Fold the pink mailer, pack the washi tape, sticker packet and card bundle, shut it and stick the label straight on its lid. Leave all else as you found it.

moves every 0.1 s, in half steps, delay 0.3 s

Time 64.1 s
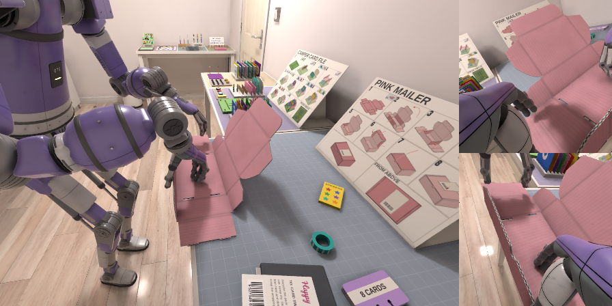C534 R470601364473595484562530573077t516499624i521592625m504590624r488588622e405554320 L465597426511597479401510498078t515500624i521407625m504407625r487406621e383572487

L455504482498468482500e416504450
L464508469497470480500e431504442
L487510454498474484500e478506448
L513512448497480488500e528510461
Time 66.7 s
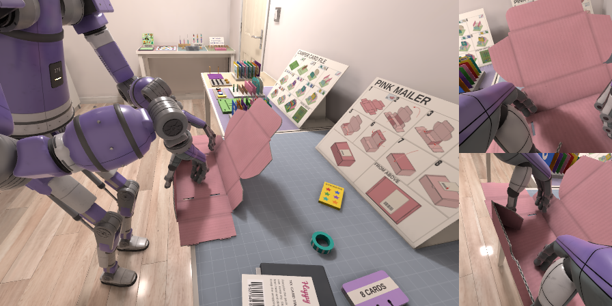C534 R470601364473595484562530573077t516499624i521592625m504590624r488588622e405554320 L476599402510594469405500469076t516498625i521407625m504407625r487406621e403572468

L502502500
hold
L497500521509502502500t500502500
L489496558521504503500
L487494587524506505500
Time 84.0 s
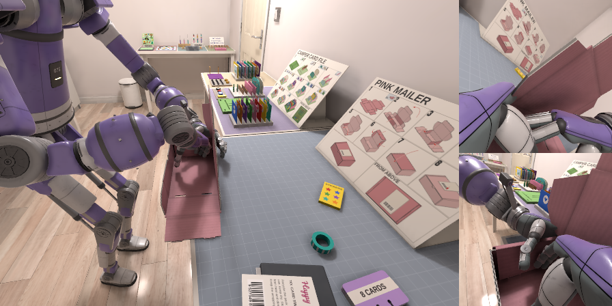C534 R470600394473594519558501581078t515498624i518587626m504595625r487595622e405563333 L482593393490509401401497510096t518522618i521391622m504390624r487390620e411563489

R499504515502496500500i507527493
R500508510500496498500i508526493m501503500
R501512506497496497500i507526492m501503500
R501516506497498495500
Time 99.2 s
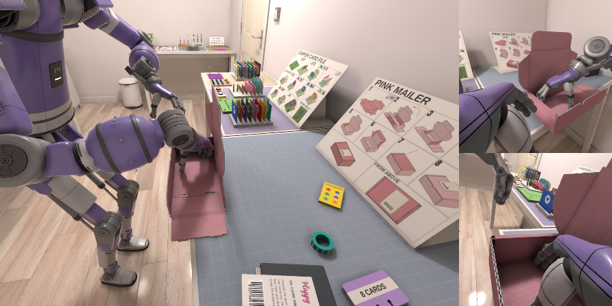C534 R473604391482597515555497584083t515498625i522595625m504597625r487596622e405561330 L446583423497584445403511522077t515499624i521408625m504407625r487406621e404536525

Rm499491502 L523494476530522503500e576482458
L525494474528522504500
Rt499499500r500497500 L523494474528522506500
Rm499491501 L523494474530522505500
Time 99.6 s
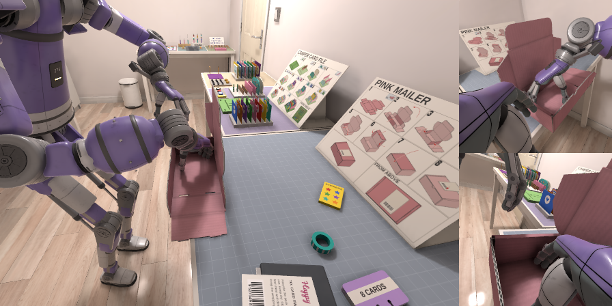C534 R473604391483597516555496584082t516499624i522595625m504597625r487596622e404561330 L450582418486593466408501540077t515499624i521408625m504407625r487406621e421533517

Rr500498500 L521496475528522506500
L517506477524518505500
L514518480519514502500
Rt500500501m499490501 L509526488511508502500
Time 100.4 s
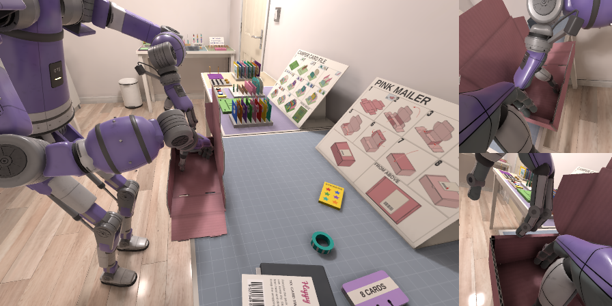C534 R473604391482597516555496584082t515498624i522595625m504596625r487594622e404561330 L457585411476597504422479559077t515499624i521408625m504407625r487406621e439530499

L497534503
Rm499489501 L493534506m500494503
Rr500501500 L493530506m500491504
L493514506m499490505r500497500
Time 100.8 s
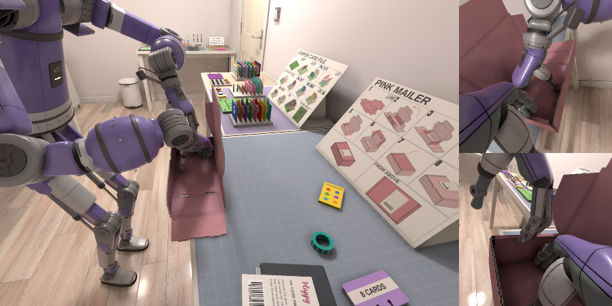C534 R473603391482597516555497583082t515499625i522595625m504596625r487595622e405561330 L458587410480598502421482559074t515499624i521408625m504412622r487408621e438531499

Rt501500499 L493496506m499488505r500496500e508488498
Rm499488500 L495482503r500498500e510480500
Rr500501500 L498472500m499490502r501500500
L502476500m500497500r500501500
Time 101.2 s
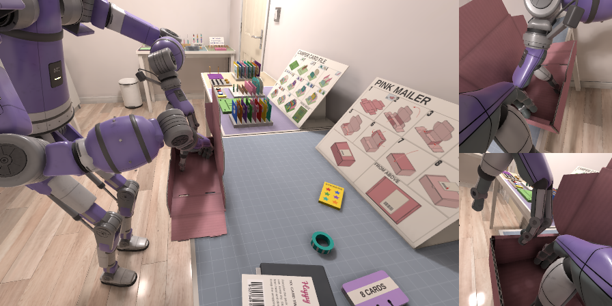C534 R473603392482597516555497583082t515498625i522595625m504596625r487595622e405561330 L458586410480598502421483559075t515499624i521408625m504411624r487407621e438530499

L500490500m500504499
Rm500489501r500501500 L500498500m500506498
hold
Rt499500500
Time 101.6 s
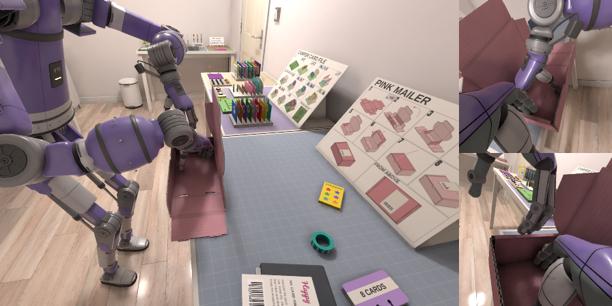C534 R473604391482597516555496583081t515499624i522595625m504595625r488595622e404561330 L457582411477597503422480559080t515499624i521408625m504401627r488406621e439528499

hold
L500502498
Rt499500501m499490502
Rr499501500
hold
Rm499491501
hold
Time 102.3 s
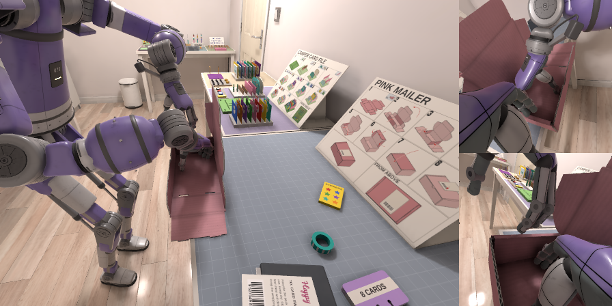C534 R473604391482597516555496583081t515499625i522595625m504594625r488596622e404561330 L457582411477597504422479559077t515500624i521408625m504407625r487406621e440528499

R491514490494500508500m499492501r500499500
R489498480496504511500t499499499
R490470474501508514500
R497436476503506512500
R501416477502506510500t500501500i499498500m501503499r500498500
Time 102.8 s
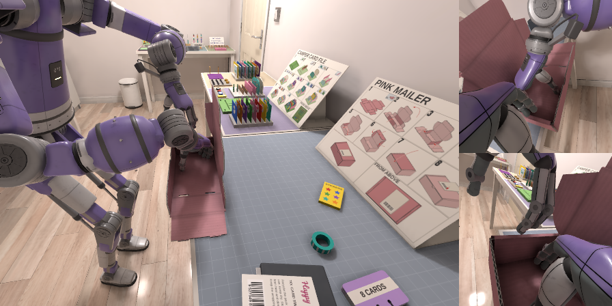C534 R472603391481597515555498583081t515499625i522595625m504594626r487596621e404561329 L457582411477597503422479559077t515500624i521408625m504407625r487406621e440528499

R497420470501512506500t500502500m501506499
R493434461498520500500
R488460458495528497500m500503500
R487476454494532493500 L507502486
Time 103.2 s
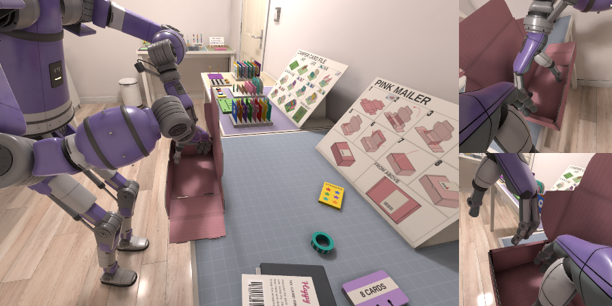C534 R471589385475595519561500580078t515499624i521594625m504588626r487594621e405556323 L457582411477597503422479559077t515500624i521408625m504407625r487406621e440528499

R488486449494532493500 L523502460500500498500
R493494444496532493500 L537502438499500496500
R496500439496534493500 L544502432497500497500
R495504435496534493500 L541514439497500497500
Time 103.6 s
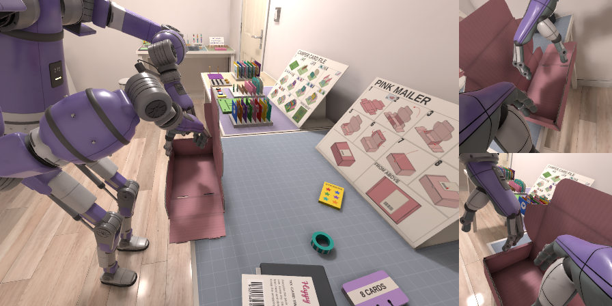C534 R469580375483596520576500565078t515500624i521593625m504593626r487594621e396554315 L458582408477597503422479559077t515500624i521408625m504407625r487406621e441528495

R497508433496532493500 L532536453
R497512435498532492500e446498490 L522558472e499522469
R499512433498534492500e446502496 L516574490e492528481
R499514433499534494500 L508566500e488526493
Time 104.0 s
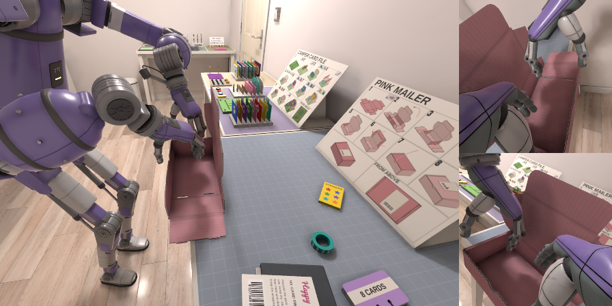C534 R468580362493598520590497543078t515500624i521593625m504593626r487594621e384551309 L467584395479598502421482559077t515500624i521408625m504407625r487406621e445531482

R499522434499532494500 L502532501
R500542447497526495500
R500570471497514497500
R502572489500506498500
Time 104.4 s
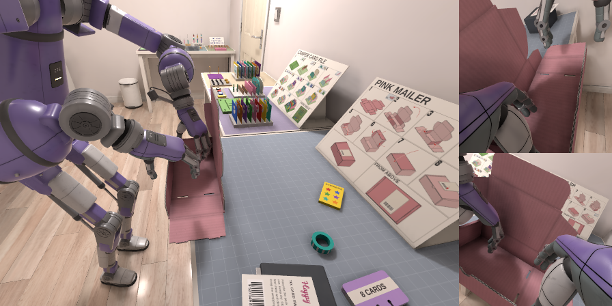C534 R469583347504598520598492519078t515500624i521593625m504593626r487594621e372552309 L470598393479598502421482559077t515500624i521408625m504407625r487406621e444536479

R500542498
hold
hold
R500500502
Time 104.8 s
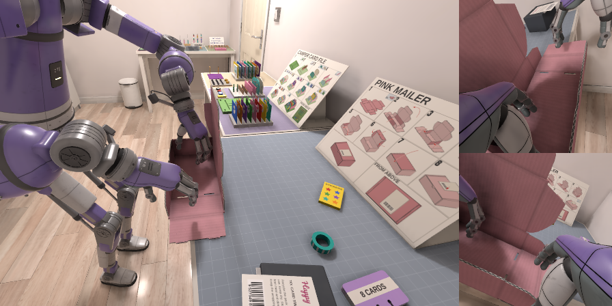C534 R469596341508598519599490509078t515500624i521593625m504593626r487594621e368555313 L470598392479598502421482559077t515500624i521408625m504407625r487406621e444536479

R500502500 L498512499
R500506498 L496532493
R499508496 L496540491
R497510497 L497534495
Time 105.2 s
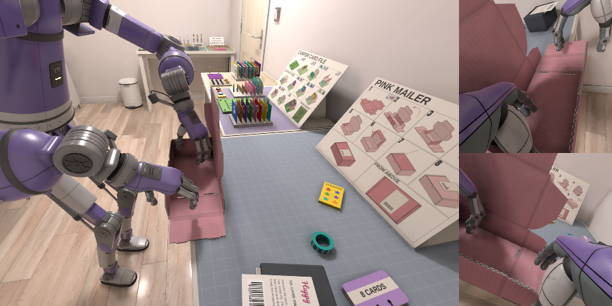C534 R469596341508598519599490509078t515500624i521593625m504593626r487594621e368555313 L470599392479598502421482559077t515500624i521408625m504407625r487406621e443536479

R497510497 L494530501
R499510496 L493528504501500504500m501495502
R512510499498504500500 L493528504i500499501m502494503r500498501
R534506504496508501500 Lm502493503
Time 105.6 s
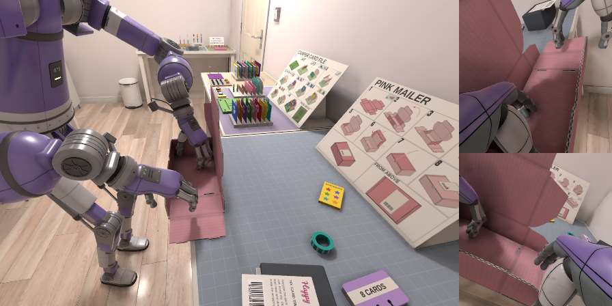C534 R468598340508598519599490509078t515500624i521593625m504593626r487594621e368555313 L471603391482598501421485559075t515500624i521408625m503411623r487408621e442539478

R550502511496510501500 Li500498500m502491503r500497501
R553500516499508502500 Li500497500m502490503r500496500
R551500523503504505500 Lm502489503
R546502528511500510500t501501501 Lm502488503
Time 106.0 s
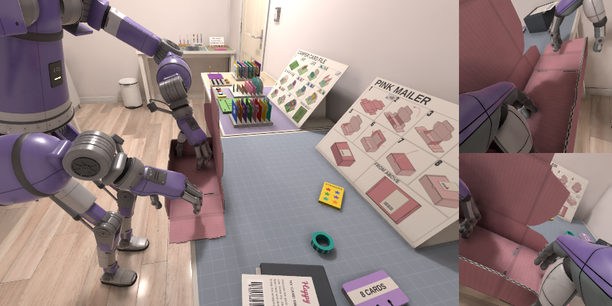C534 R474599341509598516599490505078t515500624i521593625m504593626r487594621e373559316 L471603391484599500420487559074t515500624i521409626m503412624r488409622e442539478

R538504538515496511500t502503501 Li500497499m502487503r500496500
R525504546515494511500t503503501
R511504549514496509500t503504501 Li500497499m502485503
R497502548513496505500 Li500501500m502484503
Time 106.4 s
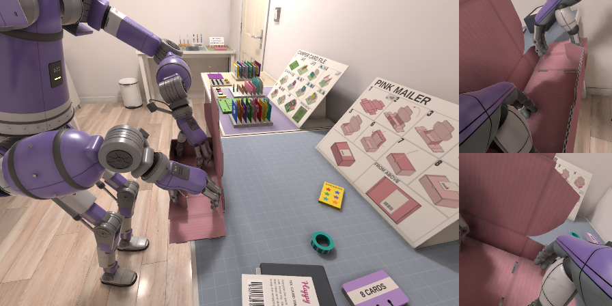C534 R483599348502597522600497504080t513498624i521593625m504593626r487594621e385561320 L471603391484599500420487559075t515499624i521408626m504412624r488407622e442539478

R491502541513496501500t504503500 Lm502483503
R495502522i501500500m501502499 Lm502482503
Rm502504499
Lm503481502
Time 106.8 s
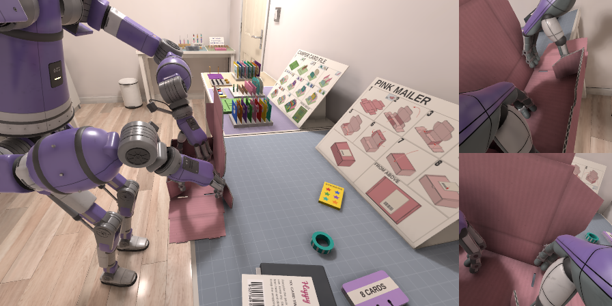C534 R482600358497595532600500507074t514502625i520593625m503590626r487594621e388563324 L471603391484599500420487559075t515499624i521406625m504412624r488405622e442539478

Rt501498500m502504500 Lr500502500
Rm502504500 Lm503480502
R504500493498498500500t501497500 Lm502479501
R511496460485496497500m502505500
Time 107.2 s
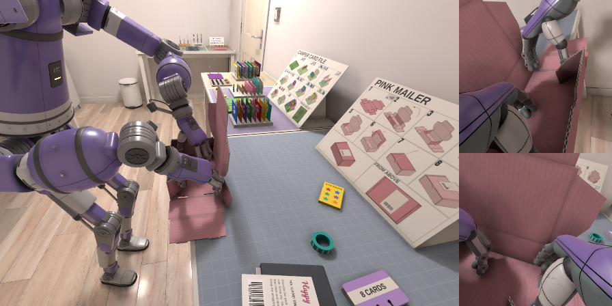C534 R482600359498594533600500507074t516503625i521593625m503591625r487594621e387563324 L471603391484599500420487558075t515499624i521407625m504412625r488404622e442539478

R520494426474494494500t500497499 Lm502478501
R526496408479494497500
R531500411487496505500t499499500 Lm502478501
R548502433493496514500t499500500m499499500
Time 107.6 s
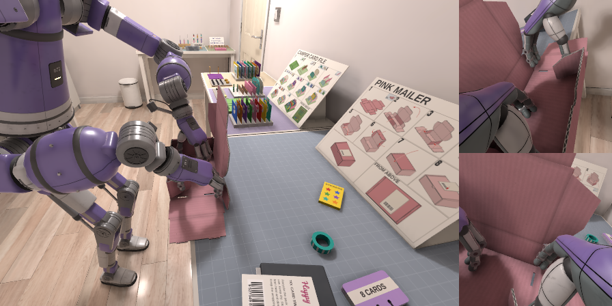C534 R484599350499597523600499509078t517501624i521593625m505594625r487594621e388560320 L471603391484599500420487558076t515499624i521407625m504411624r488406622e442539478

R558502466496496519500m499498500
R536502512497498515500t499501500m499497500 Lm502477500
R500502543499500504500
R471502535501502494500 Lm502476500
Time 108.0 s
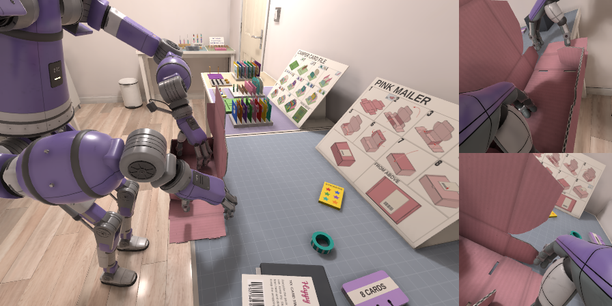C534 R493599336490598517599508513079t516500624i521593625m505595625r487594621e400554318 L471603391484599500420487558076t515499624i521407625m504411624r488406622e442539478

R457502516502502489500 Lr500501500
R450502507501502487500 Lm501476500
R455502510504502489500
R467502524507500494500
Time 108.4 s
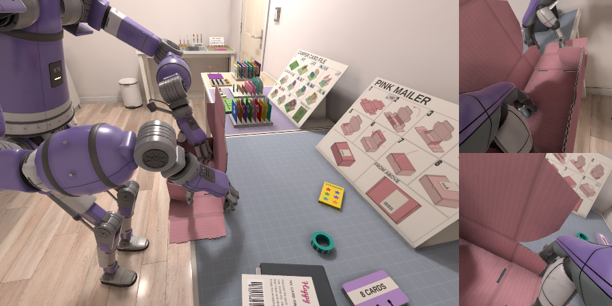C534 R488599343492598517599506512078t515501624i521593625m504593625r487594621e395556318 L470603391484599500420487558076t515499624i521407625m504410624r488406622e442539478

R480502538510500500500 Lr499501500
R492502547511500502500 Lm502476500
R497504550509500502500
R497504550509498502500 Lm502475500
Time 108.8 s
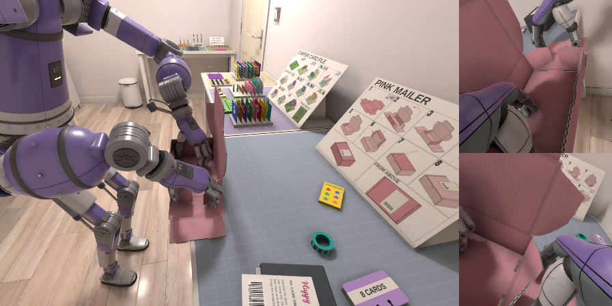C534 R480599348498598521599500511078t515501624i521593625m504593625r487594621e386558317 L470603391484599500420487558076t515499624i521407625m504410624r488406622e442539478

R497504548509498502500 Lr501500500
R495504548509500502500t504499500e498520527
R497504533509500502500
R507502476502500500500t503498500
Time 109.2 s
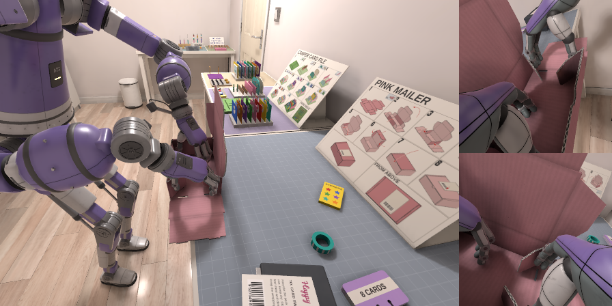C534 R479599359497596527599500511076t513502624i521592625m504593625r487594621e386561321 L470603391484599500420487558076t515499624i521407625m504410624r487407622e442539478

R515498423494500499500t502496500i500503500m500503500r500502500
R513498398489500498500t501490500i500508500m500508500r500508500
R503500399489498496500t500485498i500513499m500513500r501510500
R475502409486498493500t499485495i500515496m500516497r500515497
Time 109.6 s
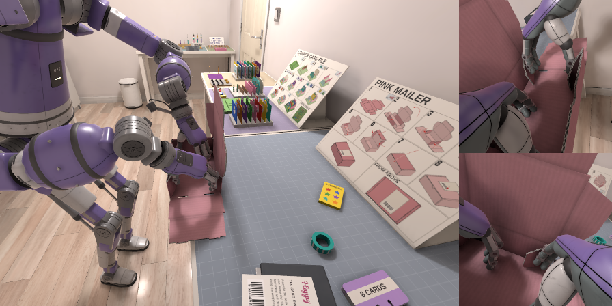C534 R479599355497596528599500511078t517500624i521593625m504593625r487594622e385561320 L470603391484599500420487558076t515499624i521407625m504410624r488407622e442539478

R448504418483498490500t498485493i500515492m500515494r500513495
R432508429483496488500t500485492i500516490m500515491r500514492 Lm502475500
R424512438483496488500t498489493i500512492m500511492e402468477
R415516454487498489500t497494496i500507495m500507495r500509494e396474495
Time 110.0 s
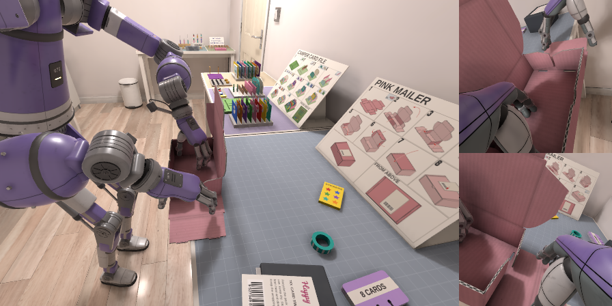C534 R474598335502598518599496513096t516482620i521611622m504611622r487610619e376554311 L470603391484599500420487558076t515499624i521407625m504410624r488407622e442539478

R410522465489500488500t499498498
R406526475491500488500
R413524479491500490500
R448516487 Lm502475499
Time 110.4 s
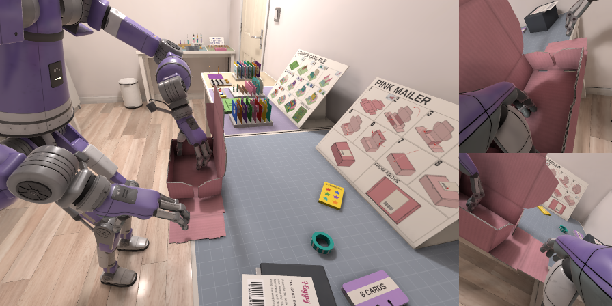C534 R455601324512599507598487515096t514471614i521623614m504623615r487622611e353547309 L470603391484599500420487558076t515499624i521407625m504410624r488407622e442539478

hold
hold
Lm502475500
hold
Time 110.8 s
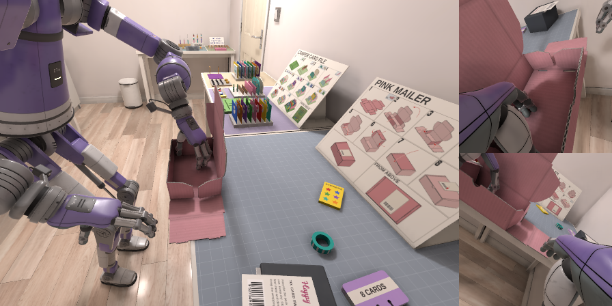C534 R443604321517598503597482516096t515471613i521623613m504623614r487623611e340543312 L470603391484599500420487558076t515499624i521407625m504409623r488407622e442539478

Lr499499500
R503504497
R503506497 Lm502476500
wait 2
R503502497
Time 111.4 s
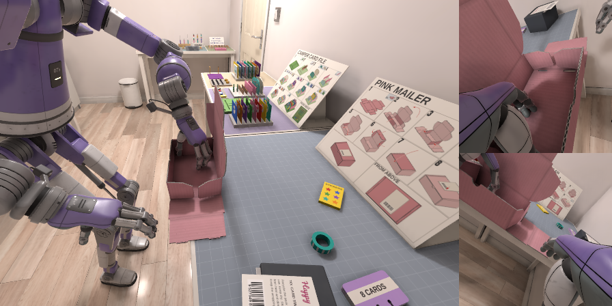C534 R443604321517599503597483516096t515471613i521623613m504623614r487623611e341543312 L470603391484599500420487558076t515499624i521407625m504409623r488407621e442539478

hold
R504526499501498496500
R506570501503496487500
R512590499502494483500
R520578499503496485500 Lm501477501
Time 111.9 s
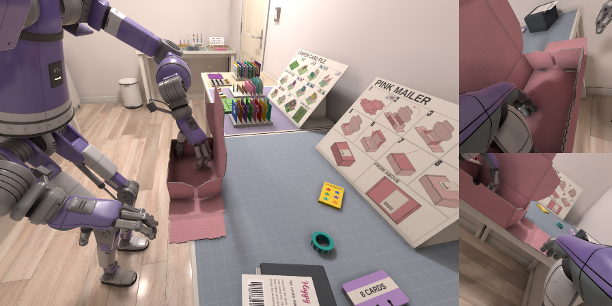C534 R443605321517598503597482516096t515471613i521623613m504623614r487623610e341543311 L470603391484599500420487558076t515499624i521407625m504409623r488407621e442539478

R529548500502498491500
R535522502 Lr500499500
R536502504 Lm502477501
R530492505
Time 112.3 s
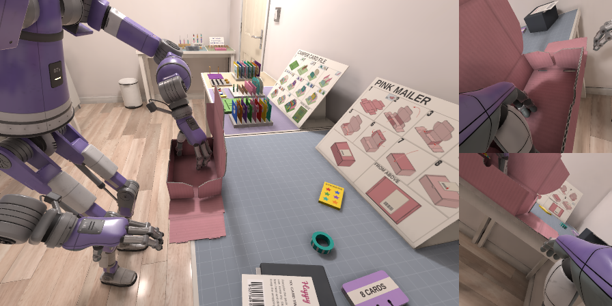C534 R447621322528596506594472519096t515471613i521623613m504623614r487623610e350543307 L470603391484599500420487558076t515499624i521407625m504410623r487407621e442539478

R521482501 Lr500498501
R512474499 Lr500499500
R506466501e481506515 Lr500501500
R502454501e476504514
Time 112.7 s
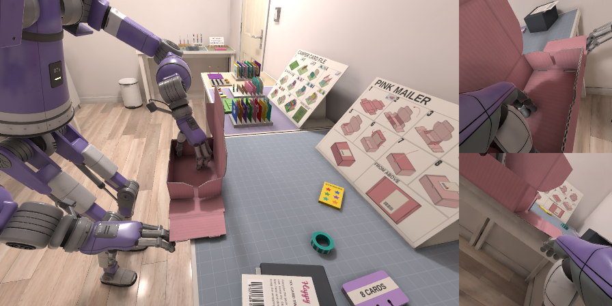C534 R453621323528596506594471519096t515471613i521623613m504622615r487623610e352547309 L470603391484599500420487558077t515499624i521407625m504409624r487406622e442539478

R503446503m500502499e479496507 Lm502479501
R502444510 Lm502480501
R501444514500498500500m500503499
R499448521
